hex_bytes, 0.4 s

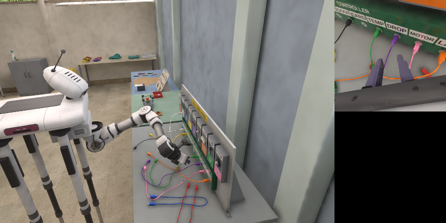R 74 746 938, 48 72 50, 72 0 -69, 30. Base. Camera 879, -2 42 91, 100 4 0

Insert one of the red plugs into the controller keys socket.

585B8062C9D882061BBA8800800800
